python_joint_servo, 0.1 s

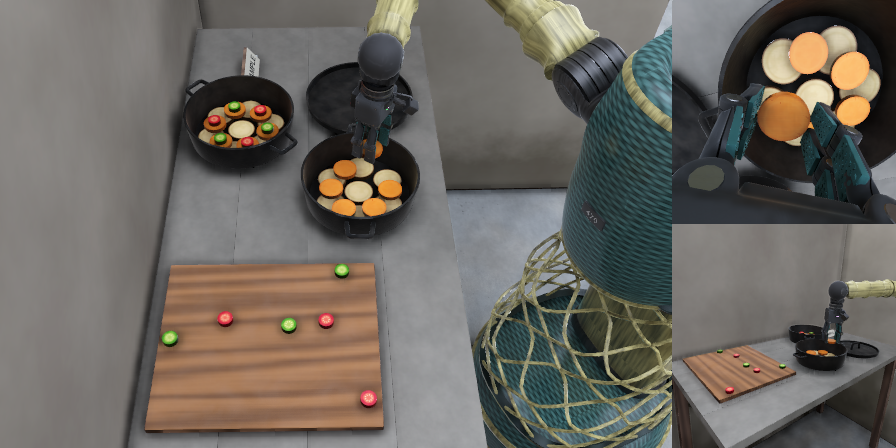R joints 156 80 31 138 -81 -88 107, 473 -382 930, 3 -3 -100, 82 58 1, 51. Torso joints 539. Base. Camera 993 575 1993, -26 -57 -78, -91 42 0
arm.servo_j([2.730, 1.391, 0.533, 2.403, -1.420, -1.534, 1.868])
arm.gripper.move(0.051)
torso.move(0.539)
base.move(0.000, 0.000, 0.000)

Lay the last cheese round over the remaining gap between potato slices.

arm.servo_j([2.690, 1.438, 0.576, 2.421, -1.438, -1.576, 1.889])
arm.gripper.move(0.050)
